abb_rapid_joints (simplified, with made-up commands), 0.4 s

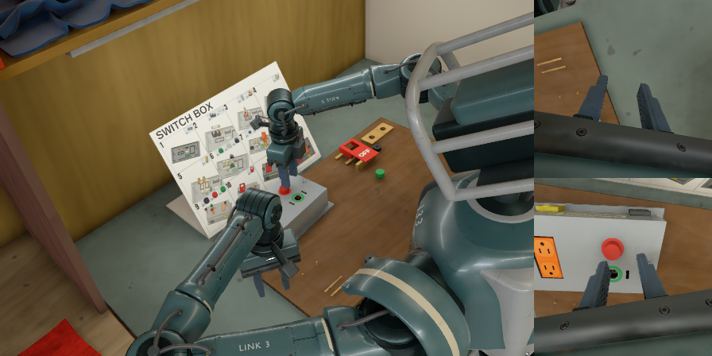R joints 100 13 -107 63 -75 81 28, 567 -71 115, 0 0 -100, 35 -94 0, 35. L joints 94 58 -87 130 95 -93 45, 340 200 143, 0 0 -100, 46 89 0, 39. Torso joints 394. Base. Camera -182 577 957, 61 -47 -64, -68 -72 -12
T_ROB_R: MoveAbsJ [99.6,12.7,-107.1,63.2,-74.9,81.3,27.6], v10, fine, tool0;
T_ROB_R: g_MoveTo 35.1;
T_ROB_L: MoveAbsJ [93.6,57.6,-87.0,130.3,95.3,-93.3,45.4], v10, fine, tool0;
T_ROB_L: g_MoveTo 38.9;
Set_torso [393.7];
Set_base [0.0,0.0,0.0];

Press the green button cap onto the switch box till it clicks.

T_ROB_R: MoveAbsJ [102.8,29.4,-108.0,81.4,-77.3,80.6,25.6], v300, fine, tool0;
Set_base [-0.1,0.1,0.0];
